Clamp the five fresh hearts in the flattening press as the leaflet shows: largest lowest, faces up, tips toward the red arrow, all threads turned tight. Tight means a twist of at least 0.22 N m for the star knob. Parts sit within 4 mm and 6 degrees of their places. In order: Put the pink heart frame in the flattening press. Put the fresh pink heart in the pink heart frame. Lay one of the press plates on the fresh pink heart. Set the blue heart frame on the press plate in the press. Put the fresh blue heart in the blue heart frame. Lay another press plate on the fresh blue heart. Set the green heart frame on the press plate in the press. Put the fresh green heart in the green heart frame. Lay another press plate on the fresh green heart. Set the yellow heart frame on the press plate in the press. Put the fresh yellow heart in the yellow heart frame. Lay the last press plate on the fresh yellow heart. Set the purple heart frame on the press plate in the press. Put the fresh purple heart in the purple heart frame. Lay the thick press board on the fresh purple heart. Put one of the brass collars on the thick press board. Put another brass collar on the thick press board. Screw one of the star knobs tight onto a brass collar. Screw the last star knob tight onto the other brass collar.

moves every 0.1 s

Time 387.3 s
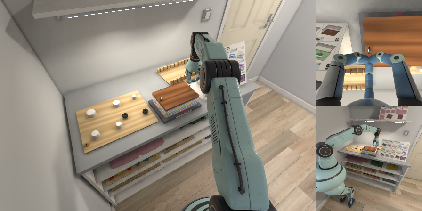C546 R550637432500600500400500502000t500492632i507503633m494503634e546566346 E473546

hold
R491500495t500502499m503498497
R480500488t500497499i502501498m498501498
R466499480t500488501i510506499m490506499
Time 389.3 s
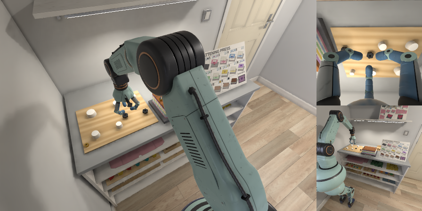C546 R458639376501600501400501502033t500475633i521512632m479512633e504537314 E473546

R450510469
R451513469
R451515470
R453518471
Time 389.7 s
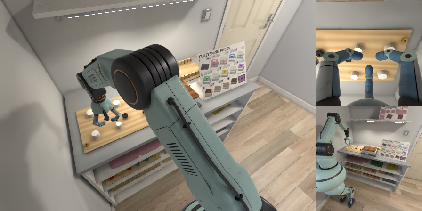C546 R436645362501600501400501502033t500475633i521512632m479512633e492542310 E473546

R454521471
R454522472
R456522473
R465518478
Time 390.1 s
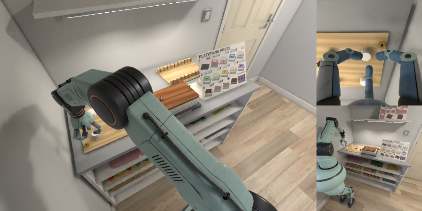C546 R416654350501600501400501502033t500475633i521512632m479512633e480553306 E473546

R476512485
R487506492
hold
hold
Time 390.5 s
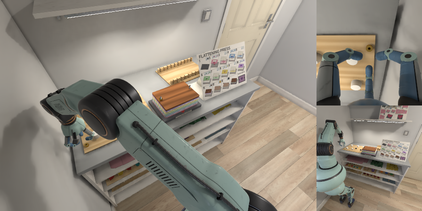C546 R409658346501600501400501502033t500475633i521512632m479512633e476557305 E473546

hold
hold
R500510500
R501519500
